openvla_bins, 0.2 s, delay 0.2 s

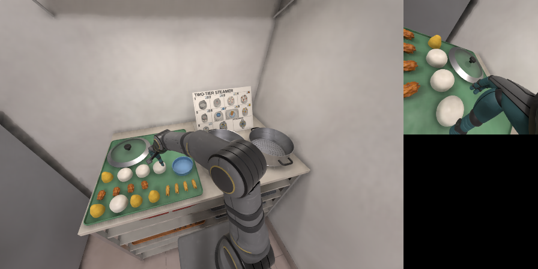R -220 121 665, 0 76 65, -72 -45 53, 78, tips 12 -6 104, 18 85 105, 3 84 105. Base. Camera 618, 0 -76 -65

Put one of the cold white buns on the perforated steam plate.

128 131 132 128 128 128 248 128 128 128 128 128 128 128 128 128 128 128 128
